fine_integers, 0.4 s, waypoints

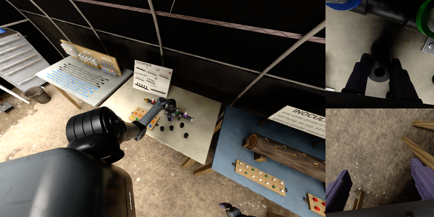R 469 -163 925, 0 0 -100, 0 100 0, 94. L 387 531 851, 0 0 -100, 77 -63 0, 33. Base. Head 73 55. Camera 181 69 1720, 16 55 -82, 96 -29 0
46850,-16307,92527,1,-31415,0,9400,38703,53148,85108,28381,13434,-35,3345,0,0,0,12816,9577

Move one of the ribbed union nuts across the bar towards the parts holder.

46888,-16295,92544,0,-31416,0,9400,38713,53162,85125,28372,13434,-59,5406,-7,9,1,12780,9587
